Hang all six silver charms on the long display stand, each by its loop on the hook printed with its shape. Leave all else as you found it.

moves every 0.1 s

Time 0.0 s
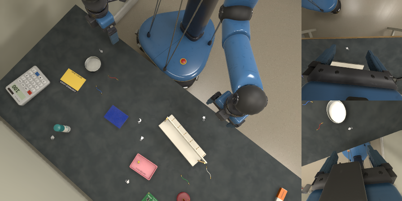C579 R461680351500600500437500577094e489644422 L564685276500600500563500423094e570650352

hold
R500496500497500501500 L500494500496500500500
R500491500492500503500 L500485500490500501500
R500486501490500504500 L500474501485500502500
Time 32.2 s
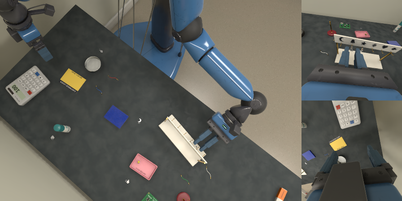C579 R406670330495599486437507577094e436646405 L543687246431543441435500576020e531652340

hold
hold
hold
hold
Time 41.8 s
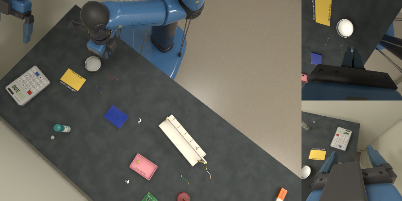C579 R383664339460569440409479536094e447654435 L461682328491600496544507589008e533652362

L514479468496488504500
L515482470496489504500
L515485471496490504500
L515487472496490504500
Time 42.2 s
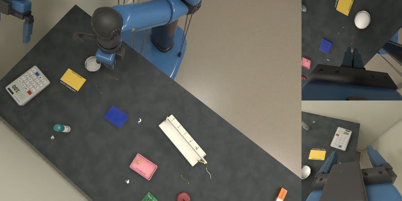C579 R383664339460569440409479536094e447654435 L467674315486598489528515595008e532652366

L515489473496491504500
L514491474496492505500
L514493474496493505500
L514493475496494505500
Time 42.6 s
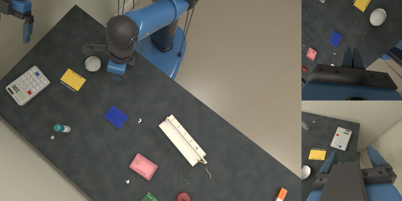C579 R383664339460569440409479536094e447654435 L474670303480596482515521596008e529652369

L514493476497494505500
L513494476497494505500
L514495476497494505500
L515496476498494505500
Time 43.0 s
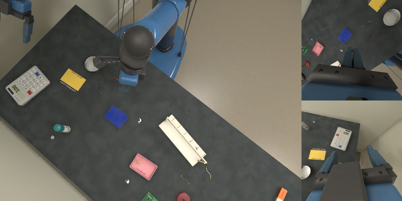C579 R383664339460569440409479536094e447654435 L480667292474593476505526596008e525652370

L515496476498494505500
L516497477498494506500
L517497478498494506500
L518497478498494506500
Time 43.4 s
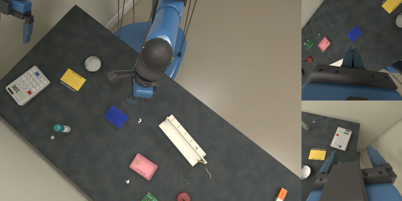C579 R383664339460569440409479536094e447654435 L488666282467590471493528596008e520653368

L519498480498495506500
L521498482498495506500
L522498484498494506500
L522500486498494507500
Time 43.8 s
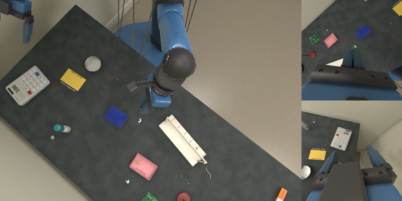C579 R383664339460569440409479536094e447654435 L497665274461585466482530594008e517653365

L523501489499494507500
L523500490499494507500
L523501492498494508500
L524502494498494508500
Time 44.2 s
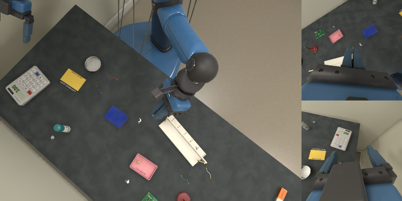C579 R383664339460569440409479536094e447654435 L508666270454579460470529591008e515653364

L523503496499494509500
L523504496499494509500
L522505495499494509500
L521506494499494509500
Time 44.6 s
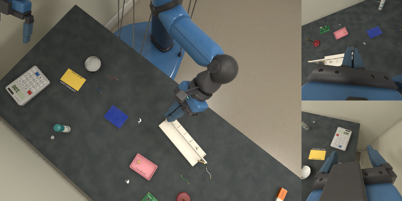C579 R383664339460569440409479536094e447654435 L517667269448572455460526588008e513653362

L520507495500495510500
L518508496500495510500
L517509498500495510500
L516509499500495510500
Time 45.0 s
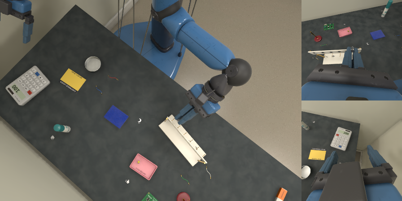C579 R383664339460569440409479536094e447654435 L526672267440562450448518584008e514654359

L515510499500495509500
L513511498500495509500
L512512495500496509500
L511512492500496509500
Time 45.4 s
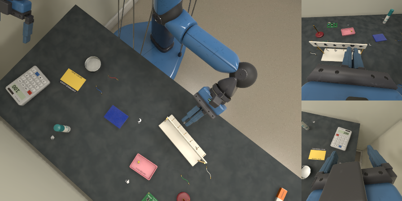C579 R383664339460569440409479536094e447654435 L531676266436554446441511580008e515654356

L510511491500496509500
L508511491500497508500
L506510491500498506500
L503509492500498505500
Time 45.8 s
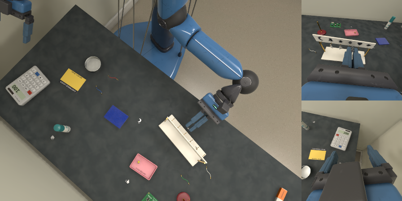C579 R383664339460569440409479536094e447654435 L535681262432546443437503577008e519654353

L502506494500498504500
L501504497500499502500
L501502498500499501500
L500501499
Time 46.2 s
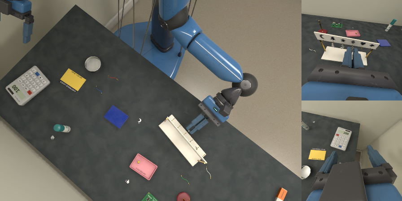C579 R383664339460569440409479536094e447654435 L536683260431542441435501576008e520654352

hold
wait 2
L499502499
L498505498
L497505498
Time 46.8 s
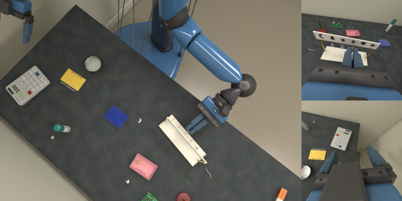C579 R383664339460569440409479536094e447654435 L535685259431542441435500576008e520654351

L497504498
L498503498
L498503498
L497503498
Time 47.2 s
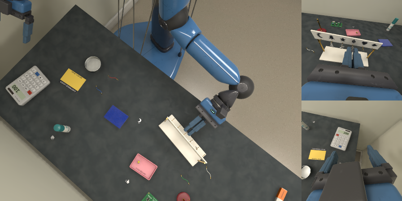C579 R383664339460569440409479536094e447654435 L534686258431542441435501576008e520654351

hold
L499500499
hold
L500500500
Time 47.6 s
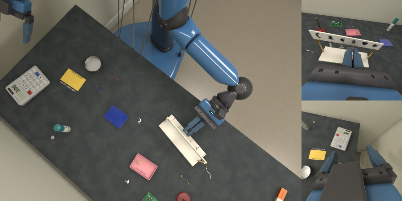C579 R383664339460569440409479536094e447654435 L533687258431543441435501576008e520654351

hold
L500500500500500501508
hold
hold
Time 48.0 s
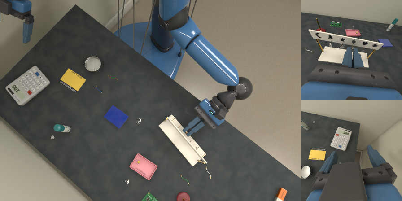C579 R383664339460569440409479536094e447654435 L533687258431542441435500576008e520654351

hold
hold
hold
hold
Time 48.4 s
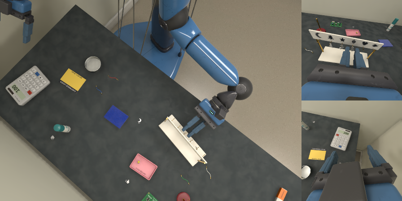C579 R383664339460569440409479536094e447654435 L533687258431542441435500576016e520654351

hold
hold
hold
hold
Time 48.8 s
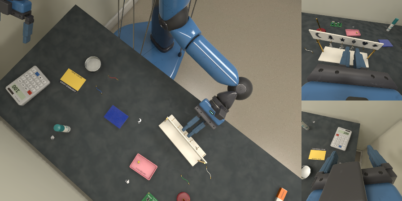C579 R383664339460569440409479536094e447654435 L533687258431542441435500576016e520654351

hold
hold
hold
L504495504
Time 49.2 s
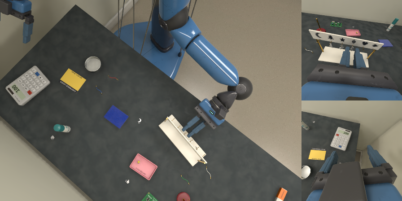C579 R383664339460569440409479536094e447654435 L533687258431542441435500576016e520654351

L506489507501500499508
L500477510504500497500
L490466512508499495500
L475462513514497490500
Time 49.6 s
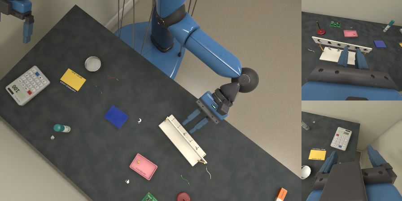C579 R383664339460569440409478536094e447654435 L531675263435552445434497575024e518654354

L461463514519496487500
L453476513521495486500
L450491512520494485500
L452509510520493485500
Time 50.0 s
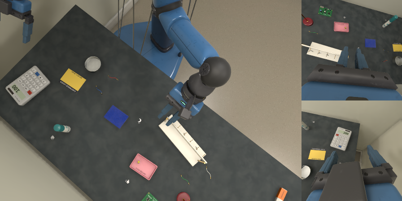C579 R382664339460569440409479536094e447654435 L510667268455580461426491566024e515654360

L455525509520493485500
L462538507519493484500
L469548505519492483500
L478549504518492483500
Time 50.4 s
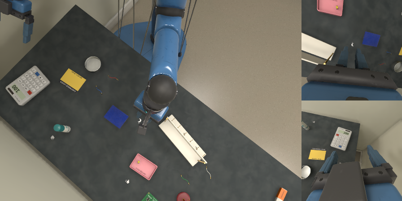C579 R383664339460569440409479536094e447654435 L496682271478596481417492555024e517654357

L486545502516492483500
L493535501512494487500
L498522501508496492500
L500510501504498496500
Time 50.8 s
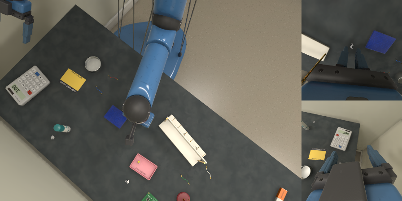C579 R382664339460569440409479536094e447654435 L492699271500600500411500546024e515654348

hold
L500500500500500500500
hold
hold
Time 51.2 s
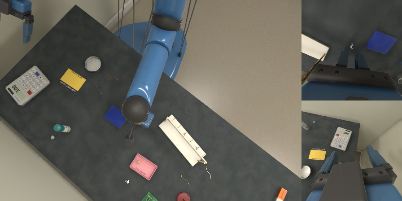C579 R383664339460569440409479536094e447654435 L492699271500600500411500546024e515653347

L500505500500501500500
L500512500500503500500
L500513500500503500500
L500511500
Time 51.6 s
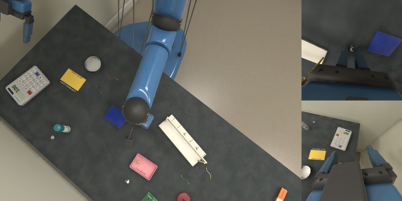C579 R383664339460569440409479536094e447654435 L492704271500600500413500549024e515653347

L500508500
L500506500
hold
hold
L501502501500500500485
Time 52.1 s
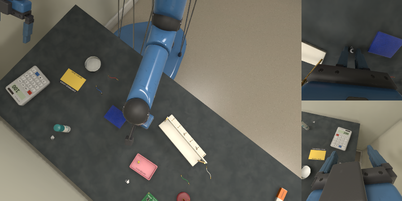C579 R383664339460569440409479536094e447654435 L492705271500600500413500549024e515653347

hold
hold
hold
L500502500500500500497
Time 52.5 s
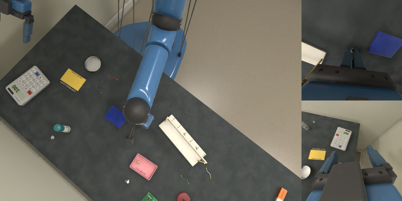C579 R383664339460569440409479536094e447654435 L492705271500600500413500549011e515654348

hold
hold
L500499500
L500495500
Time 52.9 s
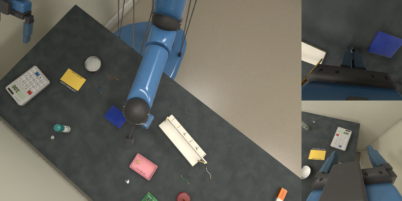C579 R383664339460569440409479536094e447654435 L492705271500600500413500549010e515654348

L500490500
L500487500
L500491500
L500496500
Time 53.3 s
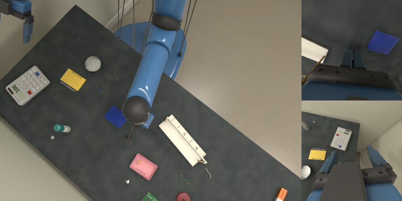C579 R383664339460569440409479536094e447654435 L492701271500600500413500549010e515654347

hold
hold
L501497500500501501500
L501493500499501502500
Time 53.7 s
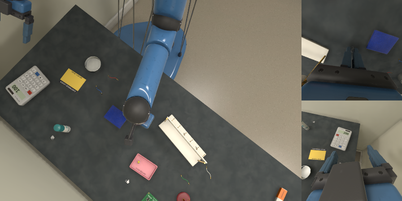C579 R383664339460569440409479536094e447654435 L492700271499600499413499549010e515653347

L502484500496501504500
L504475499494503506500
L507471498493504508500
L510470496493504509500
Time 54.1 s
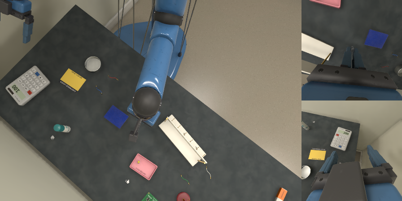C579 R383664339460569440409479536094e447654435 L494689270488599490416496553010e516654351

L513471495492503508500
L515472493492503508500
L517475492493504508500
L519477492493503507500
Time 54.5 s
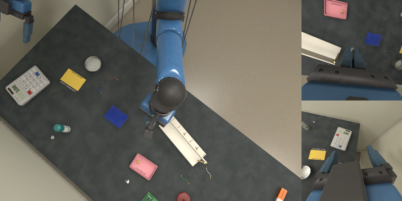C579 R383664339460569440409479536094e447654435 L501677267476595480419492559010e517654353

L520480492492503507500
L520483492493503507500
L520486492493502506500
L520488491493502506500
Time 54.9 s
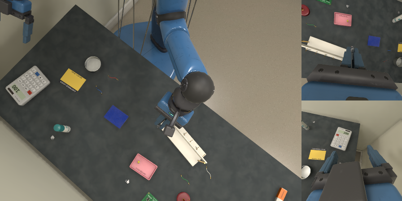C579 R383664339460569440409479536094e447654435 L511670264465589470423491563010e518654352

L520490491494503506500
L521492490494503505500
L522494490493502505500
L523495490493502506500
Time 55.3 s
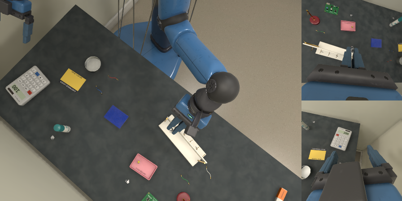C579 R383664339460569440409479536094e447654435 L520666260456582463426491567010e519654349

L523498490493502506500
L523500490493502505500
L522502490493502505500
L522504490493502505500
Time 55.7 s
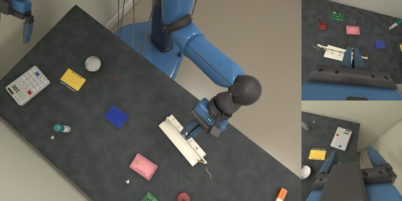C579 R383664339460569440409479536094e447654435 L529666256449574457429492570010e523653345

L521505489493501505500
L520506490494501505500
L518508491494502505500
L517509491494501504500
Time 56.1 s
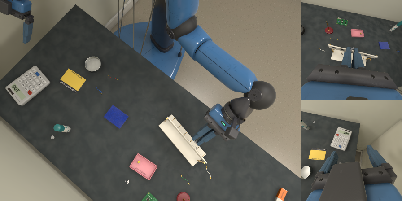C579 R383664339460569440409479536094e447654435 L539670251441564451432494573010e527652342

L516510492494501504500
L515510492494501504500
L514510493494501504500
L513510492495501504500
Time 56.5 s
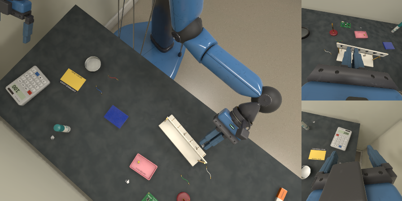C579 R383664339460569440409479536094e447654435 L546674247436555446434496575010e530652339

L511511493495501503500
L510512493495501503500
L509512494495500503500
L507511494496500503500
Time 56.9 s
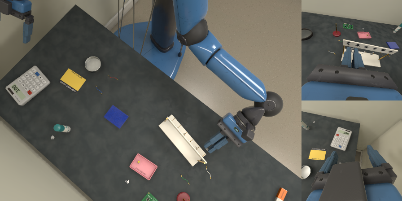C579 R383664339460569440409479536094e447654435 L550679245433548443435498576010e534650336

L504509494496501502500
L502508495497501502500
L501507497498500502500
L501505498498500501500
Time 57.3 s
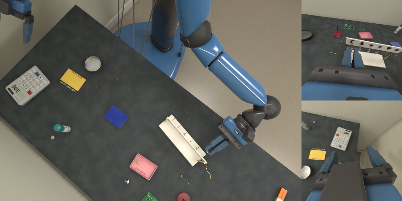C579 R383664339460569440409479536094e447654435 L551683242431543442435500576010e537649334

hold
L500500499
hold
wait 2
L498502500
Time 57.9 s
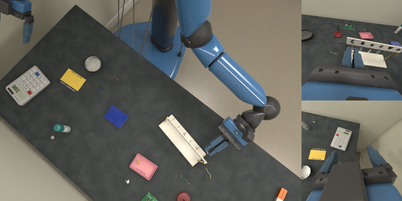C579 R383664339460569440409479536094e447654435 L551684242431542441435500576010e537649334

L497504499
L497505498
L497504497
L497503497
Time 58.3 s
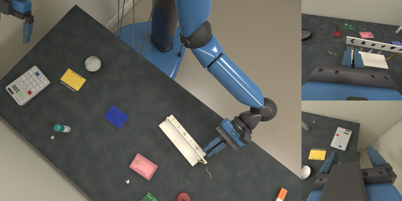C579 R383664339460569440409479536094e447654435 L549686241431542442435500576010e537649333

L498503498
L498503499
L498502499
hold
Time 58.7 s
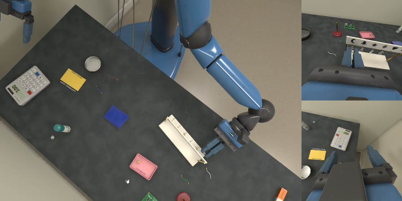C579 R383664339460569440409479536094e447654435 L549687240431542442435500576010e537649333

hold
hold
L500500500500500500508
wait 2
L500499500
hold
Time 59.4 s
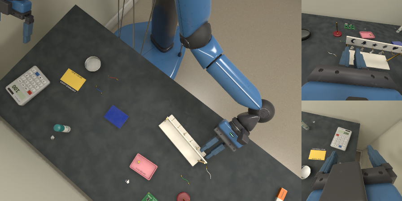C579 R383664339460569440409479536094e447654435 L549687240431542442435500576018e537649333

hold
hold
hold
hold
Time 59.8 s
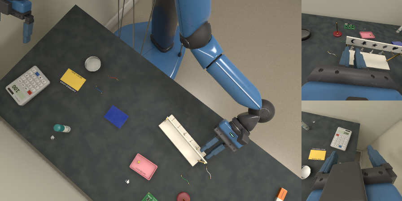C579 R383664339460569440409479536094e447654435 L549687240431543442435500576018e537649333

hold
hold
hold
hold
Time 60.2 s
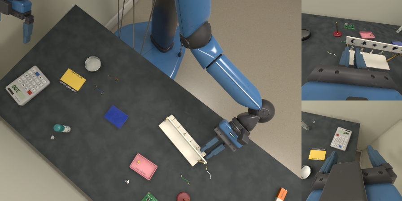C579 R383664339460569440409479536094e447654435 L549687240431542442435500576018e537649333

L504495503
L508488507500500499506
L507474509499502495500
L499463507499504490500
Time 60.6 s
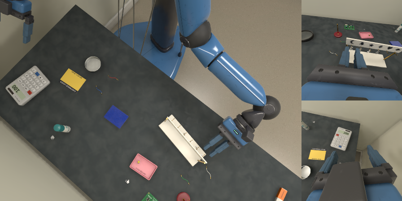C579 R383664339460569440409479536094e447654435 L551683242431544442436501577019e536650335

L477463496500507482500
L455471483500511475500
L443484474501514473500
L441497470502515473500
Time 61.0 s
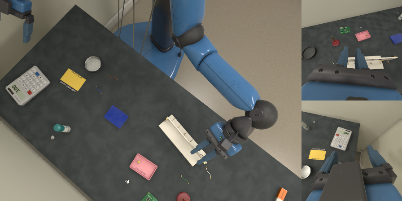C579 R383664339460569440409479536094e447654435 L534668236443567452453521586024e530650332

L441507470502517473500
L443514472503518474500
L445520473505519475500
L446525474506520477500
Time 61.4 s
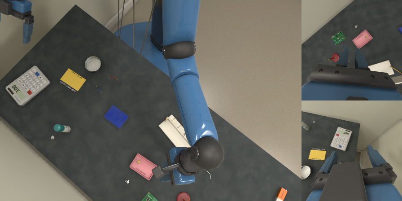C579 R383664339460569440409479536094e447654435 L509674223464589470489528595024e521645317

L449530477507520479500
L454534479508520480500
L464533484508518483500
L474530490508515486500
